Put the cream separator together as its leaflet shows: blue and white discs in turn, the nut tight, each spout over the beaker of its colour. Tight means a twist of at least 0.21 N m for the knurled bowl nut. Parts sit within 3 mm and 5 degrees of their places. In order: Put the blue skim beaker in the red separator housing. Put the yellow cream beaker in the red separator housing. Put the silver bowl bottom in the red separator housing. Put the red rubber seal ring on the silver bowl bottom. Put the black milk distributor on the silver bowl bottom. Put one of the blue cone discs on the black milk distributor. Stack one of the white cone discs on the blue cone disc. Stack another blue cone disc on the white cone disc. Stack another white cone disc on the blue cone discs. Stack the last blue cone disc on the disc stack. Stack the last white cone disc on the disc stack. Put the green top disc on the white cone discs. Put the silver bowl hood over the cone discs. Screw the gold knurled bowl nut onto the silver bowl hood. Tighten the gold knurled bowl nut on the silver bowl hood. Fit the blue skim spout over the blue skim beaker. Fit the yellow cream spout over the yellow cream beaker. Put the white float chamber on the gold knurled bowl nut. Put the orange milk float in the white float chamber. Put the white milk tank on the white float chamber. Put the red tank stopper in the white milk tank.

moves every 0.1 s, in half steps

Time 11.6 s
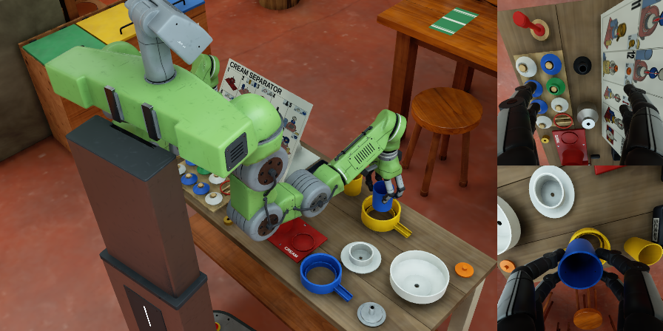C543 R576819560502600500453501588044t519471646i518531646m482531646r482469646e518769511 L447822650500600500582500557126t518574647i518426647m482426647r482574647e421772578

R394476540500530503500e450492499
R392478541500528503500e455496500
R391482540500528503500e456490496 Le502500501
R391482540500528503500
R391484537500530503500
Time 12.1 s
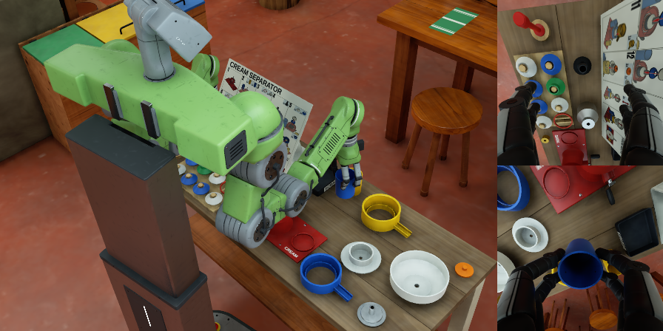C543 R549814571502600500477500597044t519471646i518531646m482531646r482469646e504767509 L447822650500600500582500557126t518574647i518426647m482426647r482574647e421772578

R389486536500530503500
R388488535500528503500e467496498
R387490532500528503500e472504502
R387492529500528503500e473506503
R387494529500528503500e475500505
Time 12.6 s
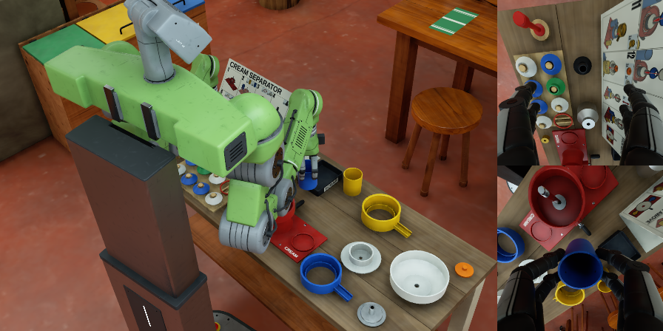C543 R520811579501600500502500600044t519471646i518531646m482531646r482469646e495766508 L447822650500600500582500557126t518574647i518426647m482426647r482574647e421773578

R386496528500528503500e475500507
R385500525500530503500e475498507
R385506522502530501500e475500510
R385512522502530501500e475504513
R389524518500528503500e476508516
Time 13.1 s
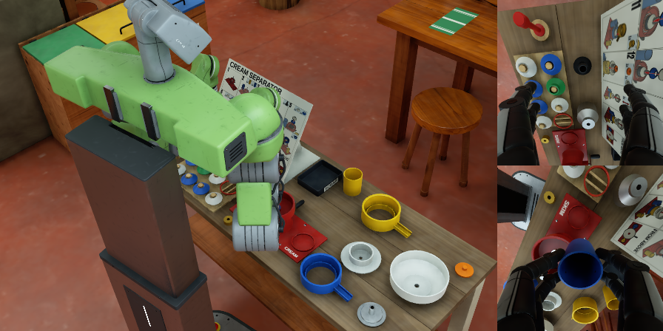C543 R494812585501600500525500597044t519471646i518531646m482531646r482469646e489766510 L447822650500600500582500557126t518574647i518426647m482426647r482574647e421773578

R399534515500528503500e477504514
R426552509500520503500e484512510 Le502496501
R455564506502512501500
R480574501
R494572500502502501500
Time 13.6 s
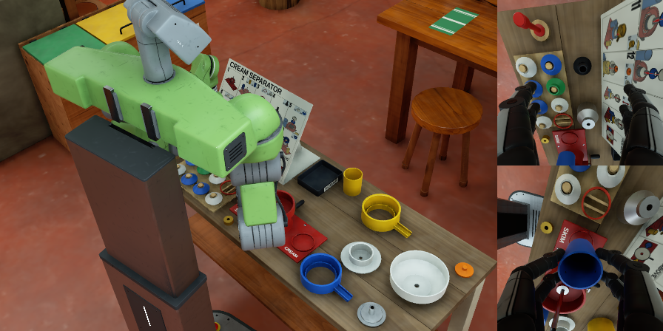C543 R477828588501600499539501592044t519471646i518531646m482531646r482469646e485770512 L447822650500600500582500557126t518574647i518426647m482426647r482574647e421772578

R500562497
R503546497
R501526498
hold
R500500497
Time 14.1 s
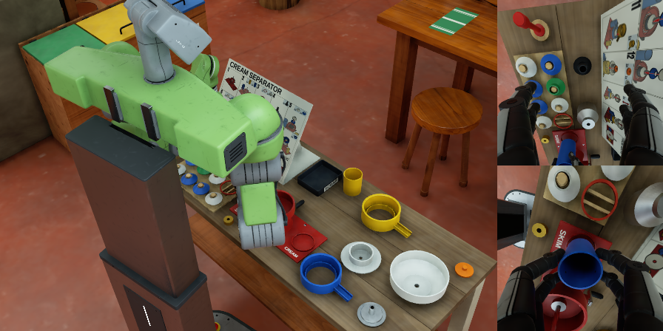C543 R478836588500600499539501592044t519471646i518531646m482531646r482469646e485774512 L447822650500600500582500557126t518574647i518426647m482426647r482574647e421772578

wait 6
R503498497
hold
hold
R500500497
Rt499511497i501483495m501483495r501516496
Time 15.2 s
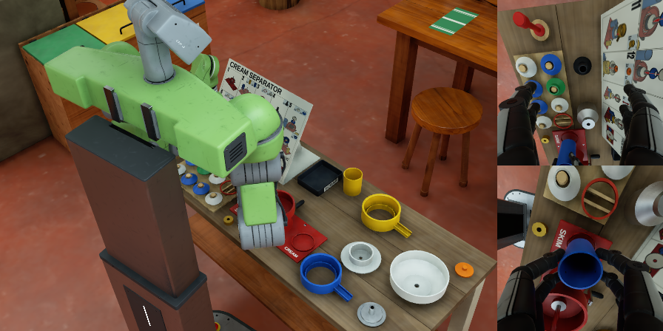C543 R478836588500600499539500592044t519471646i518531646m482531646r482469646e485774511 L447822650500600500582500557126t518574647i518426647m482426647r482574647e421772578

R500502497
R500512500i501483495m501483495r501516496
R500522500i501484496m501484496r501516496
R501526498
R501520498
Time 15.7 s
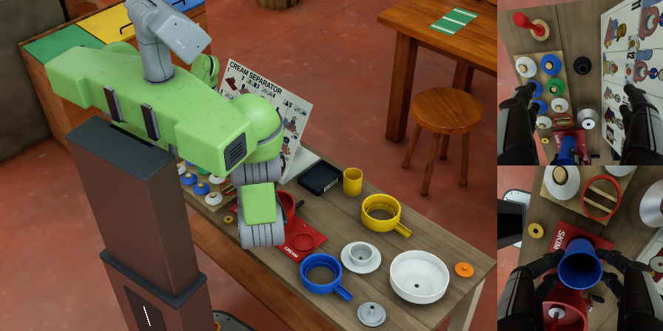C543 R478840588500600499539501592043t519471646i518530646m482531646r482469646e485775512 L447822650500600500582500557126t518574647i518426647m482426647r482574647e421772578

hold
R500502497
R500500497
hold
Rt500509498i501488497m501488497r501512497
Rt500503499i500496499m500496499r500504499
R500500497t500499500i500501500m500501500r500499500
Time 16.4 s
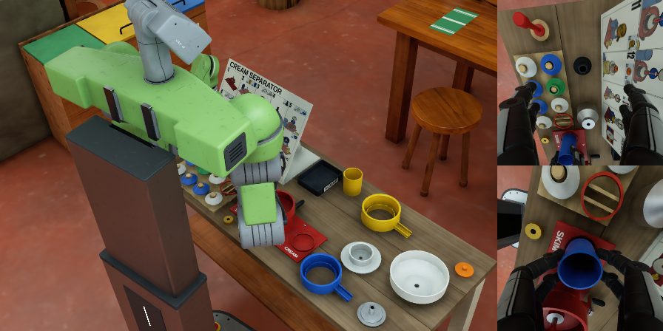C543 R478842588500600499539500592044t519471647i518530646m482531646r482469646e485776512 L447822650500600500582500557126t518574647i518426647m482426647r482574647e421772578

Rt500499500i500501500m500501500r500499500
R500500497t500498500i500501500m500501500r500498500
Rt500498500i500502500m500502500r500498500
R501496498t500493500i500506500m500506500r500494500
R501476498t500490500i500510500m500510500r500491500
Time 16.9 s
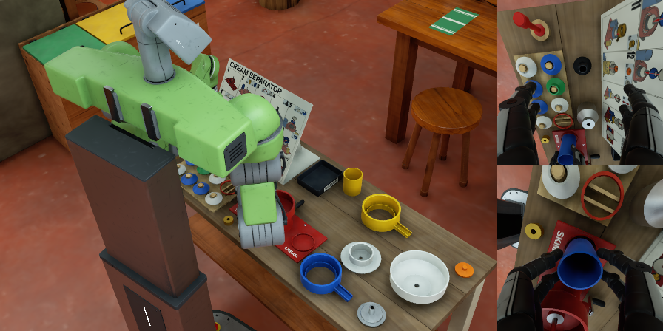C543 R478842588500600499539500592052t519466647i518534646m482535646r482465646e485776512 L447822650500600500582500557126t518574647i518426647m482426647r482574647e421772578

R501456498i500508500m500507500r500493500
R506442500t500496500
R517438499500498500500
R549442505500494500500
R580452511500490500500
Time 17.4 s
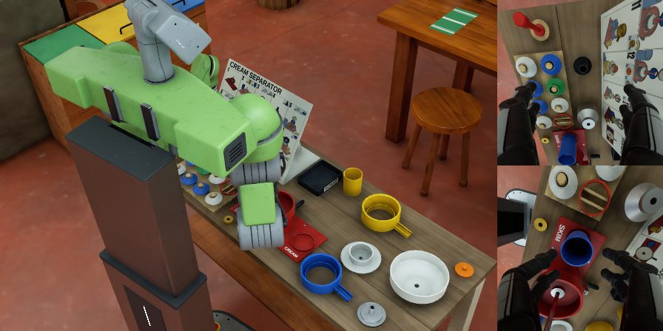C543 R482829589500600500537500593067t519458647i518542646m482541646r482459646e486771512 L447822650500600500582500557126t518574647i518426647m482426647r482574647e421772578

R603466516500488500500
R613474516500486500500
R617484515498486499500
R617488515500486497500
R616494516501486498500
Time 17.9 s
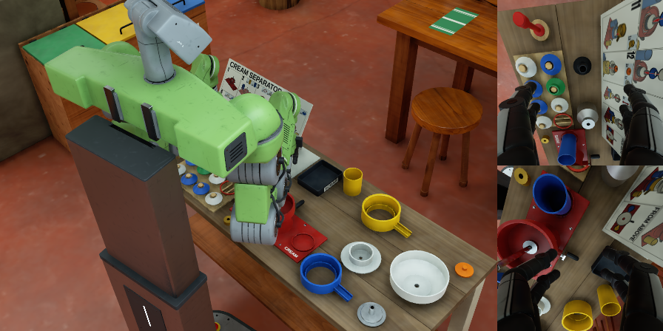C543 R511823594500600499526501596067t519458647i518542646m482541646r482459646e494769519 L447822650500600500582500557126t518574647i518426647m482426647r482574647e421772578

R616498516501486498500
R616502516501486498500
R616504516501486498500
R616508516501486498500
R616512516501488498500
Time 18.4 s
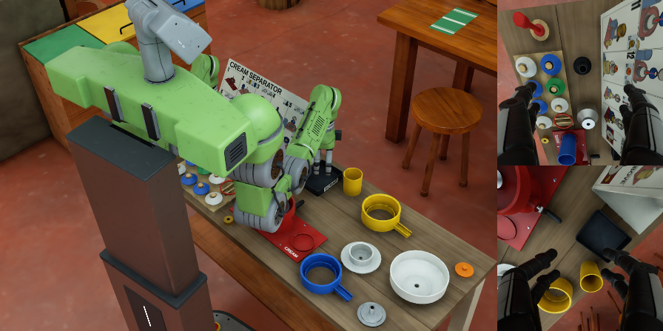C543 R540824598499600499514501599067t519458647i518542646m482541646r482459646e508766529 L447822650500600500582500557126t518574647i518426647m482426647r482574647e421772578

R607520514503488497500
R593524512503488497500
R566528510
R537526506503496497500
R516518500
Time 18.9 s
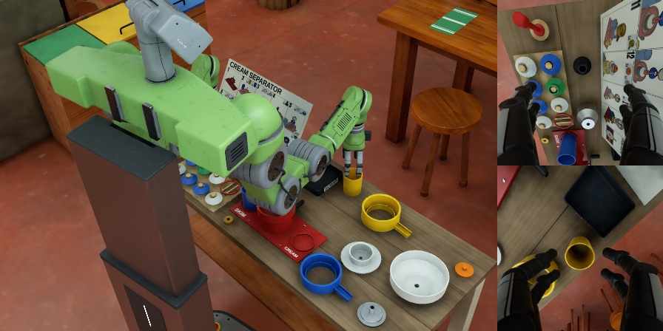C543 R561830601499600500506500600067t519458647i518542646m482541646r482459646e520763537 L447822650500600500582500557126t518574647i518426647m482426647r482574647e421772578

hold
hold
Re500508506
hold
hold
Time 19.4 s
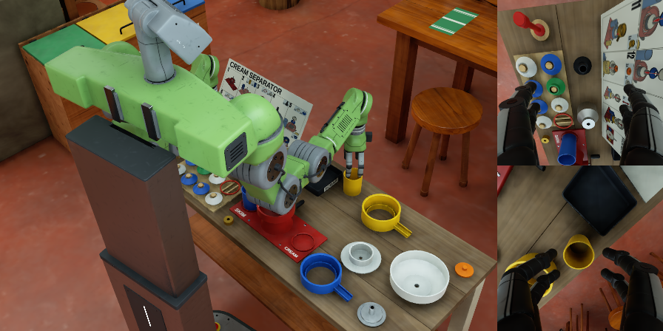C543 R562831602500600500506500600067t519458647i518542646m482541646r482459646e520764536 L447822650500600500582500557126t518574647i518426647m482426647r482574647e421772578

hold
hold
R500518494t500503500i500496500m500496500r500504500
R501538493500498500500t500508499i500489499m500489499r500511499
R501552493t500503500i500495500m500495500r500505500
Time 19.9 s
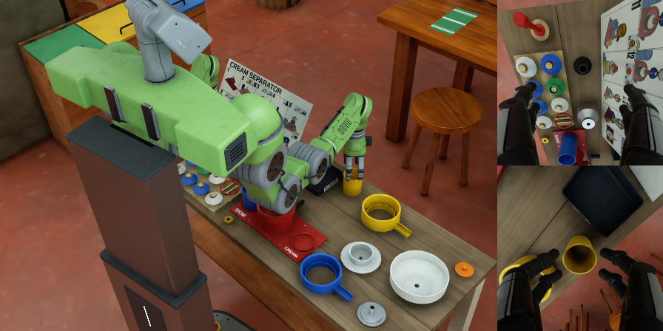C543 R562836601500600500505500600056t519463646i518536646m482535646r482465646e520766536 L447822650500600500582500557126t518574647i518426647m482426647r482574647e421772578

R501548496t500498500i500502500m500502500r500497500
R500540497500500500500i500505501m500506501r500494501
R500526497
R498510499
Ri500501500
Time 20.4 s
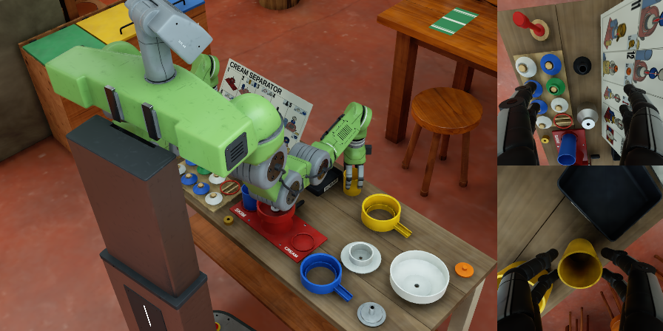C543 R562844601500600500505500600063t519460646i518539647m482540647r482460647e520767537 L447822650500600500582500557126t518574647i518426647m482426647r482574647e421772578

hold
R500498497
Rt500503500i500497500m500497500r500503500
R500500497t500505500i500495500m500495500r500505500
Ri500495500m500495500r500505500
R500500497t500505500i500495500m500495500r500505500
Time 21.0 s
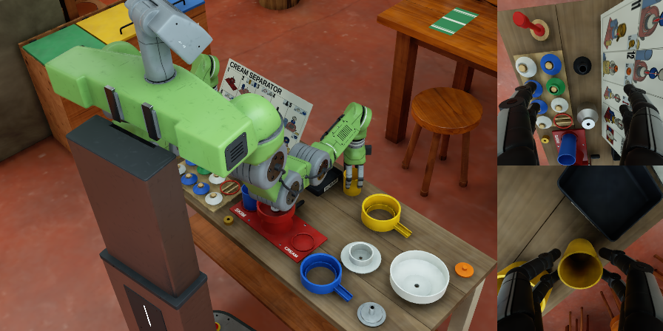C543 R562844601500600500505500600055t519464646i518536647m482536647r482464647e520768537 L447822650500600500582500557126t518574647i518426647m482426647r482574647e421772578

Rt500505500i500495500m500495500r500505500
Rt500505500i500495500m500495500r500505500
R498498499t500505500i500495500m500495500r500505500
Rt499500500i500499500m500499500r500501500
Rt500504499i500494498m500493498r500507498
Rt500508498i500487497m500486497r500513497
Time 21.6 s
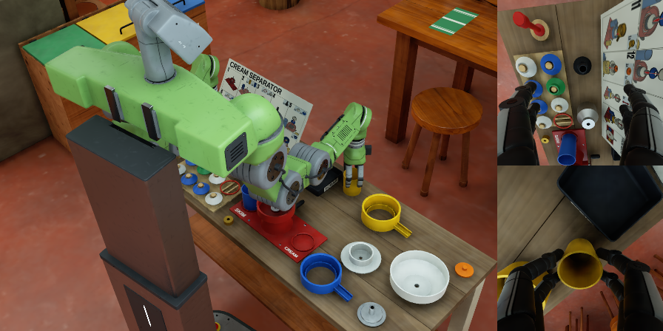C543 R562844601500600500505500600046t519469646i518531646m482531646r482469647e520768537 L447822650500600500582500557126t518574647i518426647m482426647r482574647e421772578

R500496497t500513497i500482495m500482495r500518495
R498482493500494500500t500512497i500483496m500483496
R495464488500484500500i500484496
R490438475500460500500
R483416461500436500500e481510467
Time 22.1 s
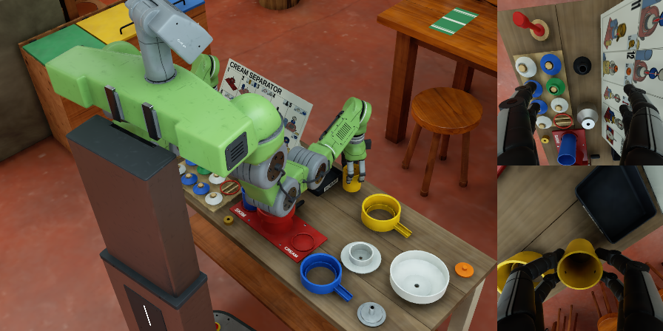C543 R561837599500600500492500600044t519470646i518530646m482530646r482469646e518768534 L447822650500600500582500557126t518574647i518426647m482426647r482574647e421772578

R478402452500418500500e479510463
R477398448499410502500
R478402449497410500500
R480414453497416500500
R485434463497434500500
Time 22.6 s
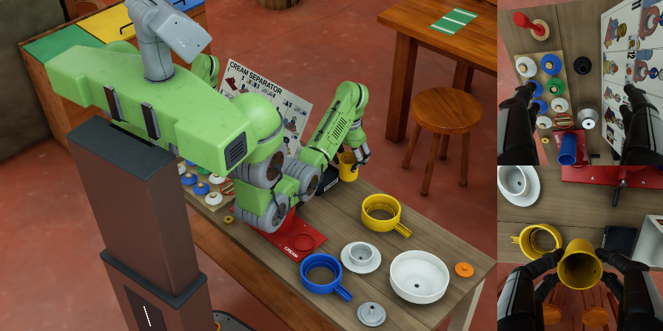C543 R556811586501600501422500563043t519470646i518530646m482530646r482470646e513769524 L447822650500600500582500557126t518574647i518426647m482426647r482574647e421772578

R490454475497454503500
R495476488497476503500
hold
R500498497
hold
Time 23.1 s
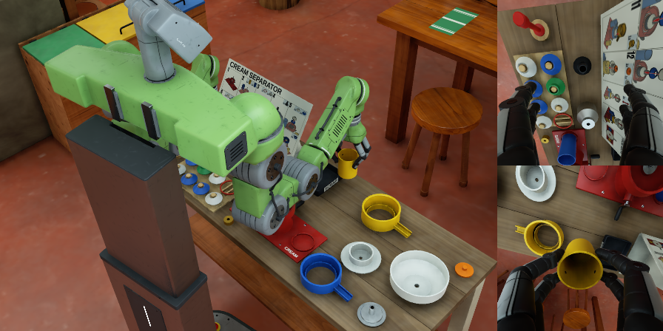C543 R555807584500600500414500551043t519470646i518530646m482530646r482470646e512766523 L447822650500600500582500557126t518574647i518426647m482426647r482574647e421772578

hold
B493504496
B482511489
B469520481
B459527474
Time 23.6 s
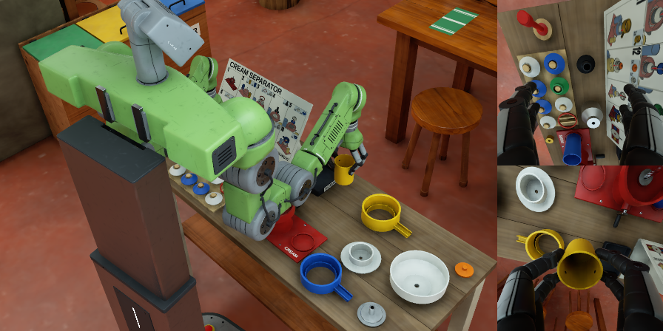C543 R552808578499600500415499553043t519470646i518530646m482530646r482470646e506766518 L445822647499600500584501555126t518574647i518426647m482426647r482574647e416772576

B451532469
B447534467
B447534468
B452531470
B460526474
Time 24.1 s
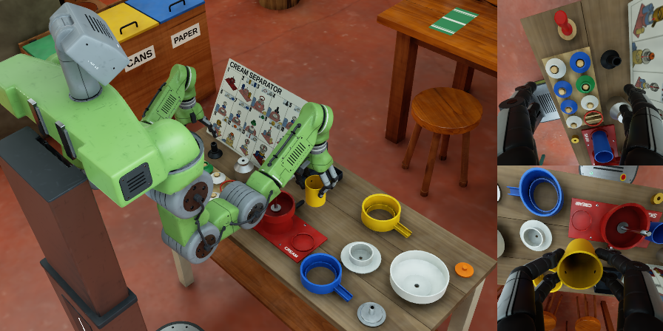C543 R526806554500600500422500563043t519470646i518530646m482530646r482470646e478766501 L429822635500600500590500544126t518574647i518426647m482426647r482574647e395772569

B470519481
B482511489
hold
hold
hold
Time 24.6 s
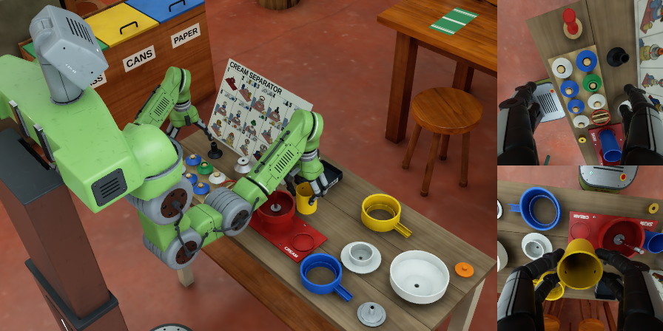C543 R521807549500600500424500565043t519470646i518530646m482530646r482470646e469766496 L426822633500600500591500542126t518574647i518426647m482426647r482574647e388772567

hold
hold
hold
hold
hold
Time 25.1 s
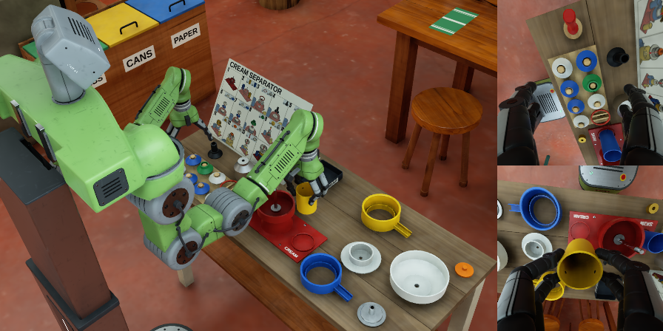C543 R521807549500600500424500565043t519470646i518530646m482530646r482470646e468766496 L426822632500600500591500542126t518574647i518426647m482426647r482574647e388772567

hold
R500510497500488500500
R497522495500472500500
R492540491500450500500
R491556486500430500500
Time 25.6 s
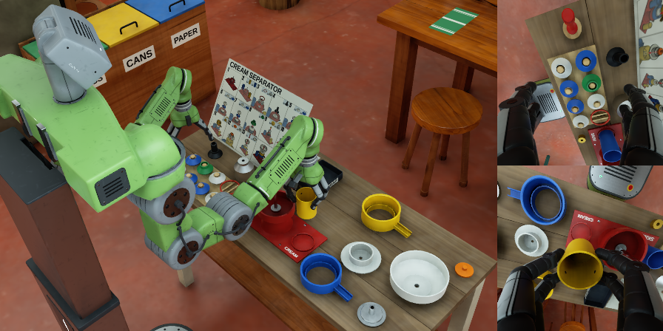C543 R520813548500600500410500544043t519470646i518530646m482530646r482470646e468770496 L426822633500600500591500542126t518574647i518426647m482426647r482574647e388772567

R489574485500414500500
R489580485500408500500
R491580486500412500500
R492572488501424498500
R494556492501444498500
